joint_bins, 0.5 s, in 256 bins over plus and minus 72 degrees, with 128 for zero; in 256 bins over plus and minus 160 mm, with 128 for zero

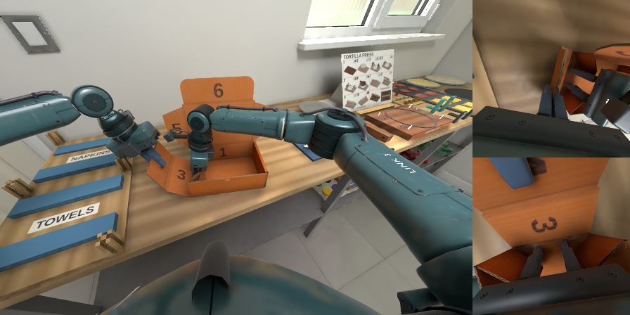R joints 86 5 -91 74 93 -74 -26, 479 88 17, -2 24 -97, 100 7 0, 36. L joints 96 53 -94 102 106 -74 50, 469 181 88, 3 -35 -94, 5 -94 35, 2. Torso joints 302. Base. Camera 111 -9 416, 74 -8 -67, -11 -99 0

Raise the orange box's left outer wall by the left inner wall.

120 140 135 138 129 142 122 84 136 104 128 123 124 116 148 8 128 128 128 128
